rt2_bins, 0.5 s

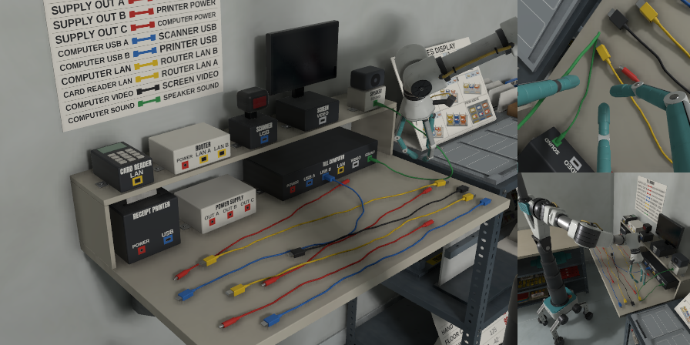R 288 -721 954, -10 -36 -93, 28 88 -37, 35, tips 0 -41 200, 13 8 199, -13 8 199. Base. Camera 107 860 1621, 35 -84 -42, -93 -38 -1

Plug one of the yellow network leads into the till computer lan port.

0 101 110 82 170 113 65 204 128 128 128 128 128 128 128 128 128 128 128 128
